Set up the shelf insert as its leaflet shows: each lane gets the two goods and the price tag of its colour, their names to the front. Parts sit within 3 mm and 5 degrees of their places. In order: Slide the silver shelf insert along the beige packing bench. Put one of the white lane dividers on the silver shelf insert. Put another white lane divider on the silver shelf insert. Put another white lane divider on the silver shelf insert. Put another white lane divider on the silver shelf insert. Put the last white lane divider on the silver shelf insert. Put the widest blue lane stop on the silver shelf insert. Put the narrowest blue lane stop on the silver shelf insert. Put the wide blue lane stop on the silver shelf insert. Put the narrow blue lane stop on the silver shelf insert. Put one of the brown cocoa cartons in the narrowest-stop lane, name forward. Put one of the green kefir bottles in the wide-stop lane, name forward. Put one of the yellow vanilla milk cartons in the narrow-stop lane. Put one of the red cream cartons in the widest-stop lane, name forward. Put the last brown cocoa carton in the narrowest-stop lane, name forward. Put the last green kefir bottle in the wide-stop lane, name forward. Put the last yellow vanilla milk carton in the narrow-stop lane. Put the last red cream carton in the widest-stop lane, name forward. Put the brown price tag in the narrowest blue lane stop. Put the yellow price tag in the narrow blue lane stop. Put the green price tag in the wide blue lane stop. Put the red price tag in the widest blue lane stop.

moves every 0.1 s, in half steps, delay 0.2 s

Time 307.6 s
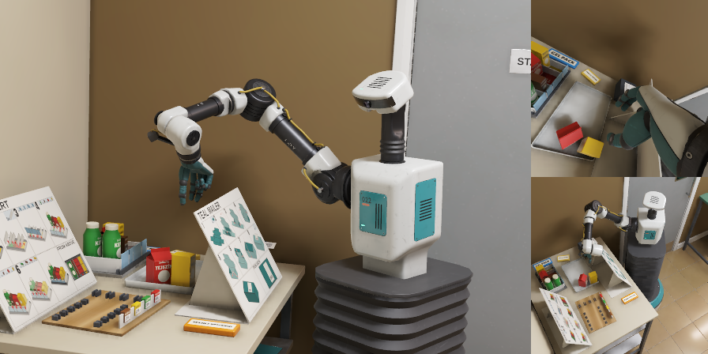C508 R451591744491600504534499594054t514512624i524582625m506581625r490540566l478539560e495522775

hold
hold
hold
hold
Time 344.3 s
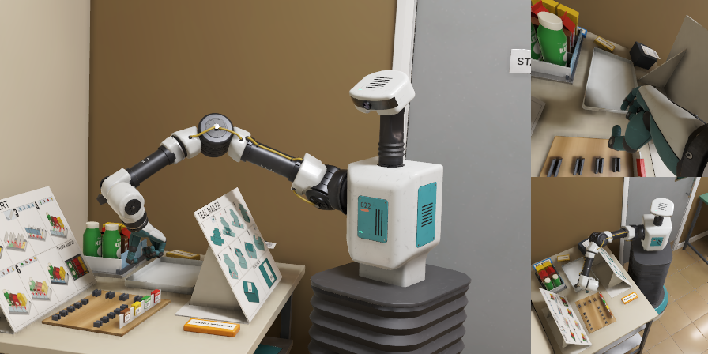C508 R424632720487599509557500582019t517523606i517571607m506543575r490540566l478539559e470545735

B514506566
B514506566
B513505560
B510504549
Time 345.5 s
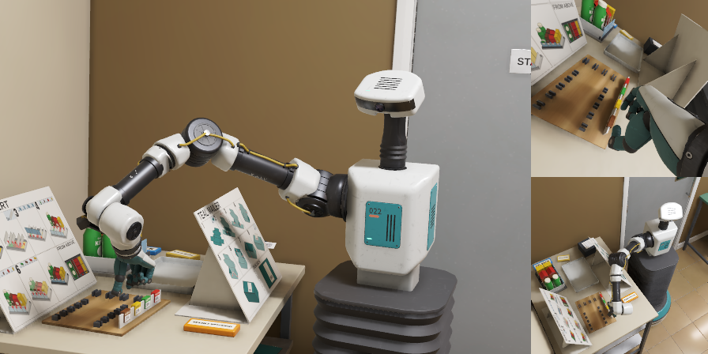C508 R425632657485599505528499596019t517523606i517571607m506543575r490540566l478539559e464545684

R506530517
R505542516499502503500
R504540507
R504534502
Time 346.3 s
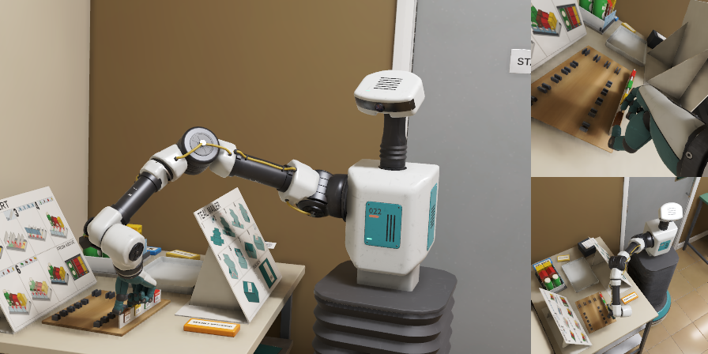C508 R426645659483598505529500596019t517523606i517571607m506543575r490540566l478539559e463550682

hold
hold
Rt500505500i500495500
hold
Ri500495500
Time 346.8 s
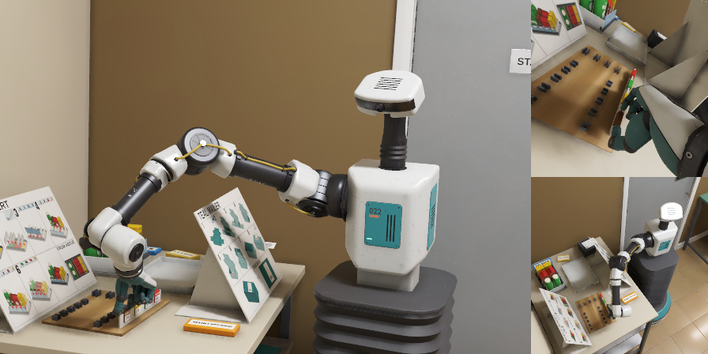C508 R426645659483598505529500596019t517523606i517571607m506543575r490540566l478539559e463550682

Rt500502500i500495500
Rt500499499i500498499m500500499
R503498501t500502498i501496498m500500497r500501498l501501498
Rt500504498i501496497m500500497r500500497
Ri501496498m500500497r500500497l501501497
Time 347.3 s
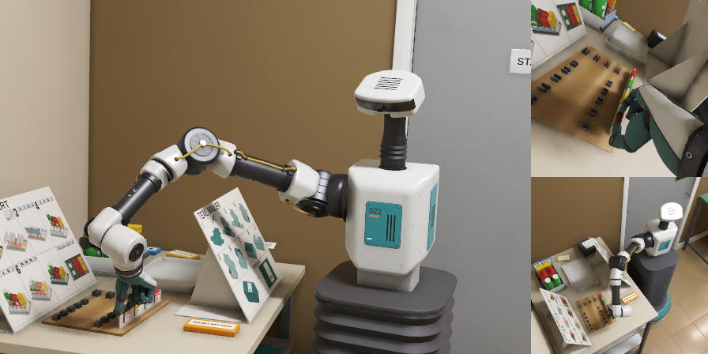C508 R426645659483598505529500596014t517525606i517566608m506543574r490540566l478539559e463550682

Rt500505499i501494498m500500497r500500497
Ri501493498m500500497r500500497l500500498
Rm500500497r500500497l500500498
hold
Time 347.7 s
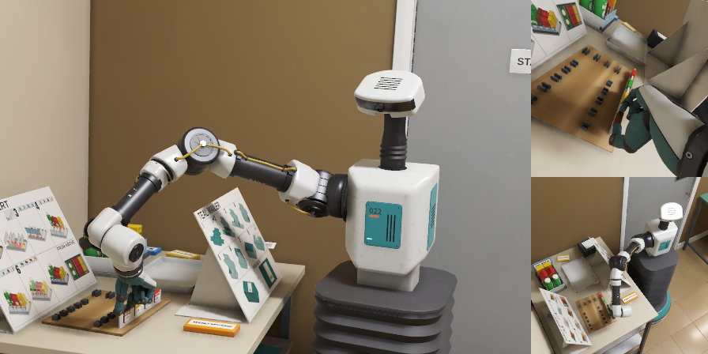C508 R426645659483598505529500596014t517526606i518567608m506543570r490540562l479540556e463550682

Rt500505498m500500497r500501497l500501498
R503488501
R504470500m500500497r500501497l500501498
R495454503500496500500
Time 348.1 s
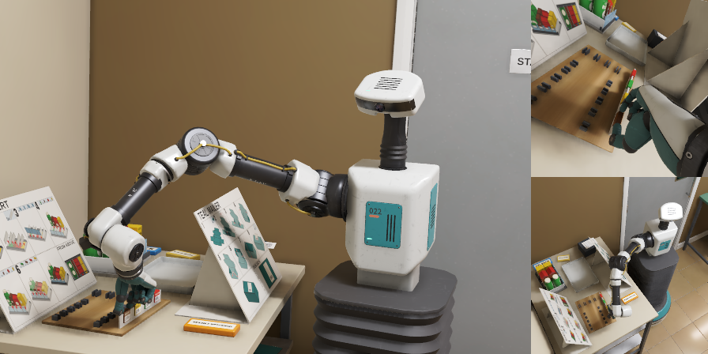C508 R426644659483598505529500596014t517526607i518567608m506543566r490541558l478541553e463550682

R479446511498486501500
R457454525498476501500m500501498r499501499l500501499
R432472539496468500500
R421486543496466500500
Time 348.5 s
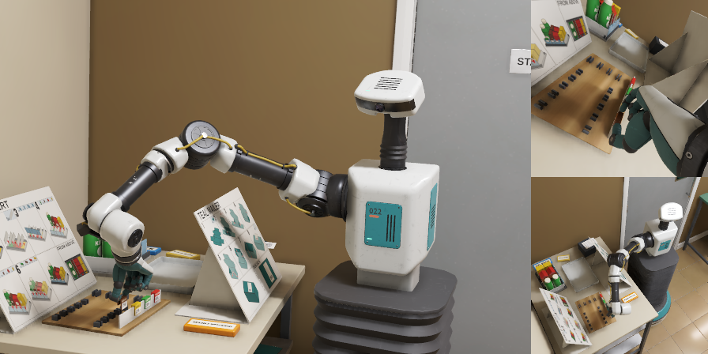C508 R422636660483598503522501597014t517526607i518567608m506544564r490541557l478541552e463547686

R426492540494470502500
R447494529495478503500
R476496515
hold
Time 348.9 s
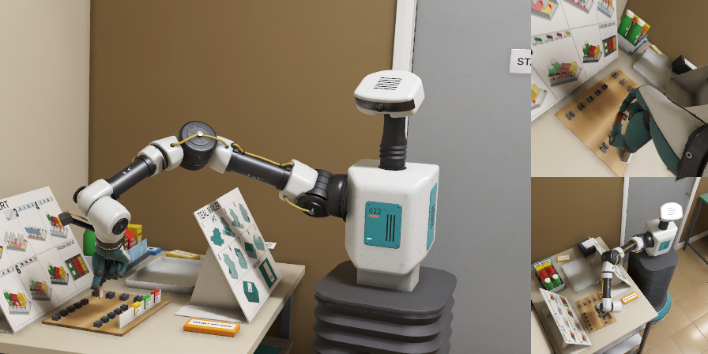C508 R407634668483598495500505600014t517526607i518567608m506544563r490542556l478542551e461548696

hold
hold
hold
B500500499
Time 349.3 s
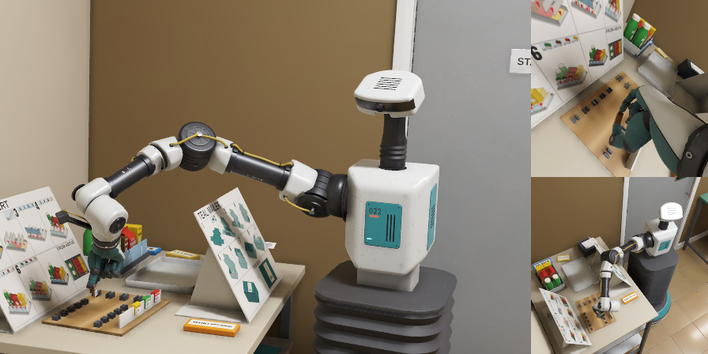C508 R405634668482598494498505600014t517526607i518567608m506544563r490542556l478542551e461549698

B500500492
B499500479
B498500464
B498500451
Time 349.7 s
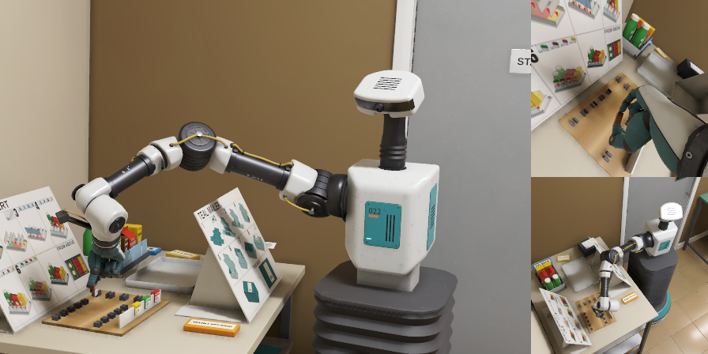C508 R404634671482598495499505600014t517526607i518567608m506544563r490542556l478542551e461549699

B497500441
B497500433
B497500429
B497500427
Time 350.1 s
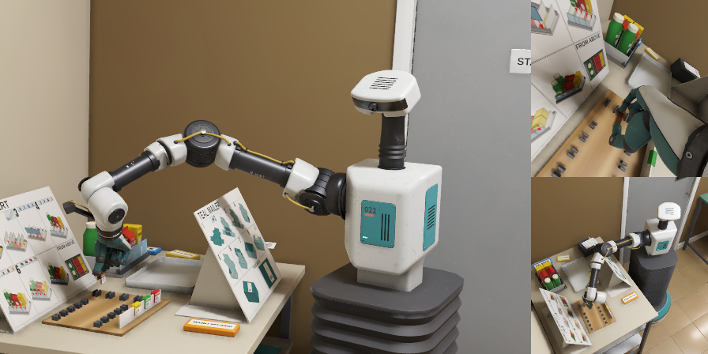C508 R403634701482598498515505599014t517526607i518567608m506544563r490542556l478542551e463549717

B497500430
B497500437
B497500445
B498500457
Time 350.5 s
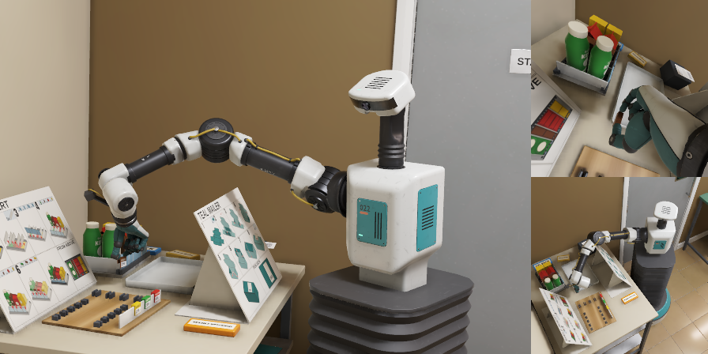C508 R411634744482598502538505592014t517526607i518567608m506544563r490542556l478542551e474549749

B499500471
B499500485
hold
hold
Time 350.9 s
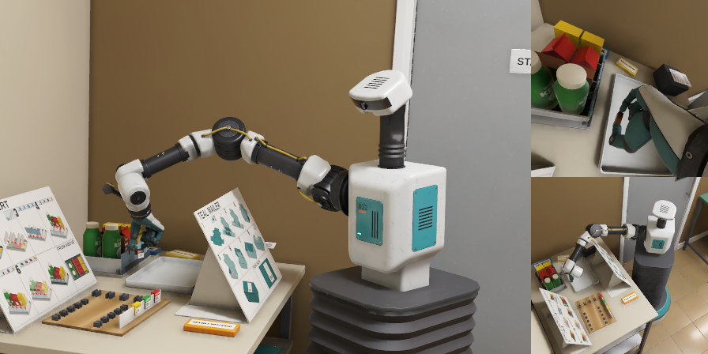C508 R417634761482598503546505589014t517526607i518567608m506544563r490542556l478542551e479549759

hold
hold
hold
R493488530503488498500
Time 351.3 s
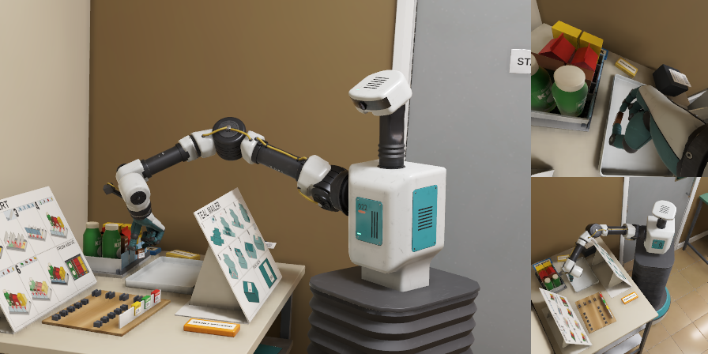C508 R417634761482598504546505588014t517526607i518567608m506544563r490542556l478542551e480549760

R484480560506478498500
R477476576506472498500
R476480577504470500500
R482488564503472498500
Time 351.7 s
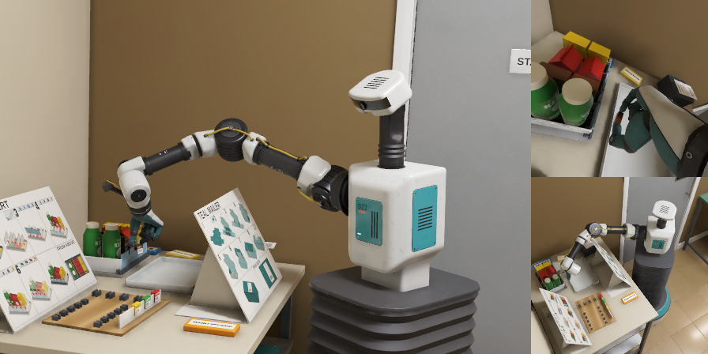C508 R414632769483598504537502593014t517526607i518567608m506544563r490542556l478542551e481550763

R487496546504476500500
R495498522503486501500
R502498506
hold
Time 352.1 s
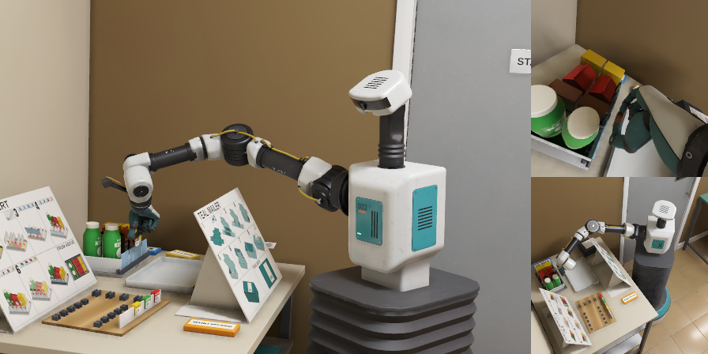C508 R409630781483598503519500598014t517526607i518567608m506544563r490542556l478542551e485554772

hold
R502500499502502506500
R498504501500502512500
R497510502499500510500
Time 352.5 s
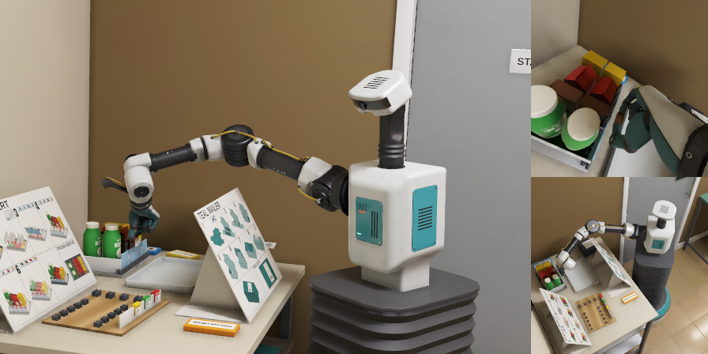C508 R409630782482598503518500598014t517526607i518567608m506544563r490542556l478542551e486555773

R497514502499500506500
R494510502
R489502502
R493500500
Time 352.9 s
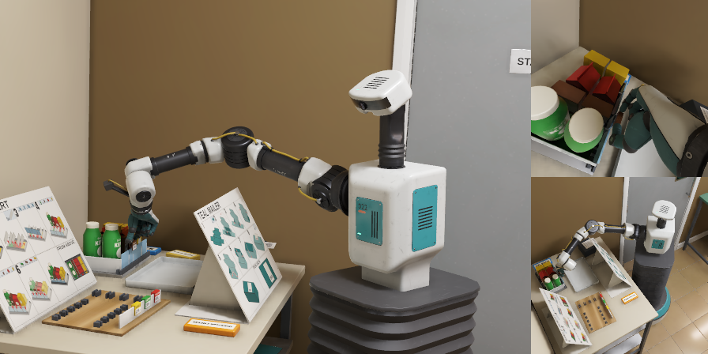C508 R407634782477597503519501598014t517526607i518567608m506544563r490542556l478542551e485556773

R500502500
R504504500
R507506500
R509506499
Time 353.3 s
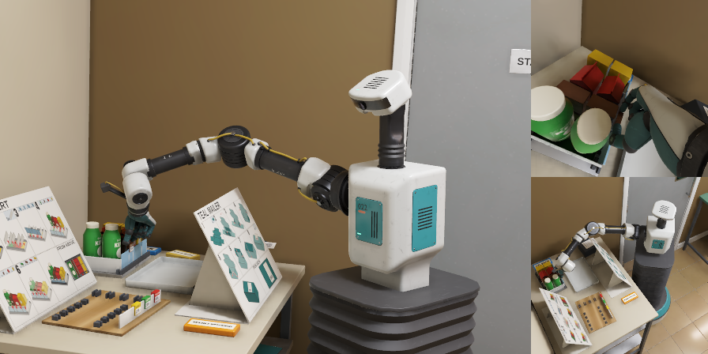C508 R405635782477597503519501598014t517526607i518567608m506544563r490542556l478542551e484555770

R509506499
R506502498
R504500500
hold
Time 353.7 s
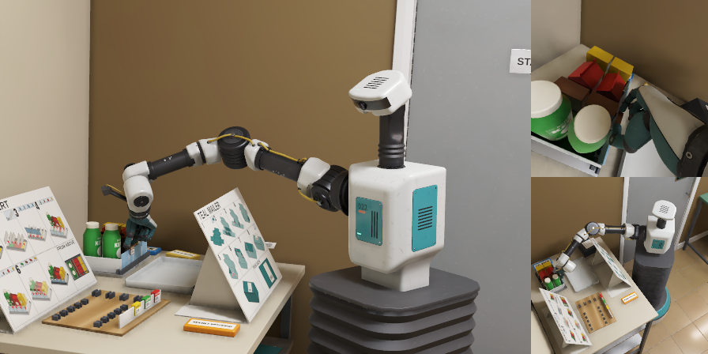C508 R406637782477597503519501598014t517526607i518567608m506544563r490542556l478542551e484556771

hold
R504496500
hold
Rt501504498i501495498r500501500
Rt500501499i500498499
Rt500499500i500501500r500499500
Rt499496500i500503500r500499500
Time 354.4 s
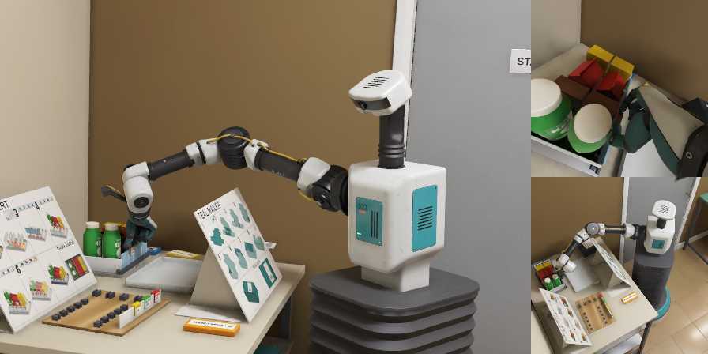C508 R406637782477597503519501598014t517526607i518567608m506544563r490542556l478542551e483556770

Ri500504500
Ri499504500m500499504r500500503l501498502
R504492500m500498507r500499503l500499503
R507476496500504500500m500499509r500499507l501498505
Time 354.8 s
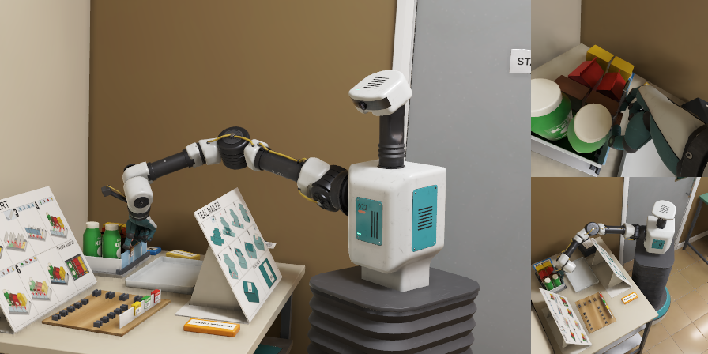C508 R406637782477597503519501598019t517523607i517570608m506544563r490542556l478542551e483556770

R511462488500508500500t500501500l500499504
R526462469499518498500m500501504
R540472448500528496500m500501502r500500502l500500502
R553486431500532496500r500500502
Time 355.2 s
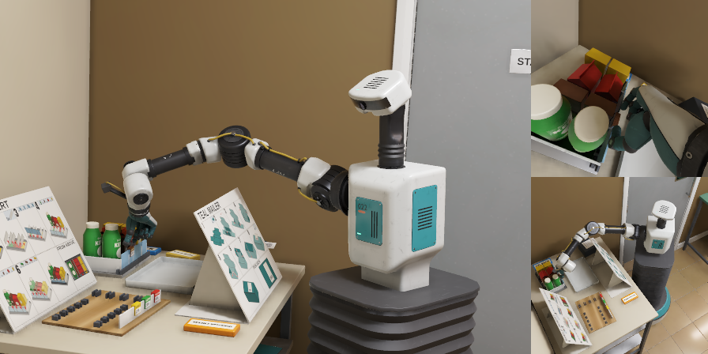C508 R407633780477597504523501597019t517523607i517572608m506543572r490540563l478540556e484554770

R559494422500534496500m500500501r500500502l501500502
R562500422500534496500
R562502422498534494500
R563502424498532494500l500499501
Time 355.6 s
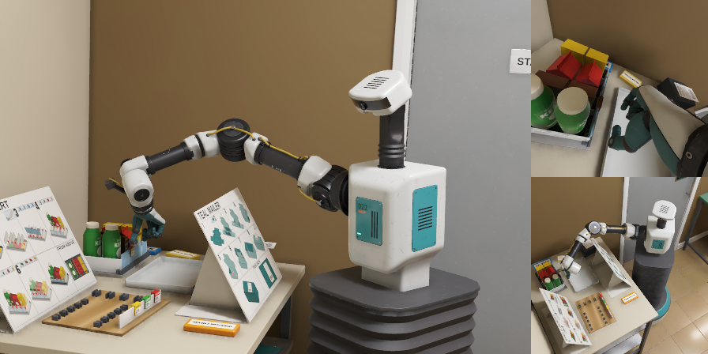C508 R417631768481598508542501591019t517523607i517572608m506544574r490540565l478540558e482550765

R561502425498530497500
R553502435498526497500
R545502448498522497500
R527500468
